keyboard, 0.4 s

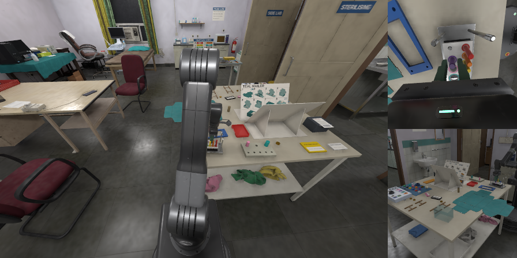R 115 596 601, 0 100 0, -6 0 -100, 23. Base. Head -4 40. Camera 674, 0 64 76, 100 0 0

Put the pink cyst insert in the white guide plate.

> d1 r23 x1
